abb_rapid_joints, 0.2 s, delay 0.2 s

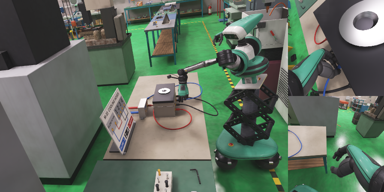R joints 23 66 35 134 99 -95 51, 365 -253 259, -2 49 -87, 100 4 0, 26, tips 15 26 124, 24 67 125, 6 67 125, -10 40 66, -21 39 60. L joints 31 121 -39 113 96 -73 129, 353 532 48, 22 -28 -93, 45 -82 35, 8, tips 14 -32 125, 24 -59 126, 6 -52 126, -10 -40 66, -22 -39 59. Torso joints 194. Base. Camera -415 1827 880, 59 -67 -45, -79 -60 -14
T_ROB_R: MoveAbsJ [23.3,66.2,35.3,134.1,99.5,-95.2,51.0], vmax, fine, tool0;
T_ROB_R: g_MoveTo 25.9;
T_ROB_R: Set_thumb [15.4,26.2,124.2];
T_ROB_R: Set_index [24.0,67.4,125.2];
T_ROB_R: Set_middle [6.5,66.7,124.9];
T_ROB_R: Set_ring [-10.2,40.4,65.9];
T_ROB_R: Set_little [-21.2,38.9,59.8];
T_ROB_L: MoveAbsJ [30.8,120.9,-38.9,113.4,96.1,-72.7,129.1], vmax, fine, tool0;
T_ROB_L: g_MoveTo 8.1;
T_ROB_L: Set_thumb [14.2,-32.3,125.3];
T_ROB_L: Set_index [24.3,-58.5,125.8];
T_ROB_L: Set_middle [6.4,-52.2,126.0];
T_ROB_L: Set_ring [-9.6,-40.4,65.7];
T_ROB_L: Set_little [-21.6,-39.4,59.2];
Set_torso [193.9];
Set_base [0.0,0.0,0.0];

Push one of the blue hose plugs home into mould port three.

T_ROB_R: MoveAbsJ [23.4,66.8,34.6,133.9,99.4,-94.6,51.1], vmax, fine, tool0;
T_ROB_R: Set_thumb [15.6,25.7,123.9];
T_ROB_R: Set_index [24.7,67.2,125.5];
T_ROB_R: Set_ring [-10.3,40.5,65.6];
T_ROB_R: Set_little [-20.9,38.8,59.8];
T_ROB_L: MoveAbsJ [29.2,118.8,-36.6,110.9,95.5,-73.8,128.7], vmax, fine, tool0;
T_ROB_L: g_MoveTo 0.0;
T_ROB_L: Set_thumb [20.3,-75.0,103.2];
T_ROB_L: Set_index [19.6,-37.8,116.5];
T_ROB_L: Set_middle [4.4,-33.7,114.2];
T_ROB_L: Set_ring [-9.6,-40.4,62.7];
T_ROB_L: Set_little [-20.6,-39.4,57.2];
Set_base [-0.2,-0.1,0.0];
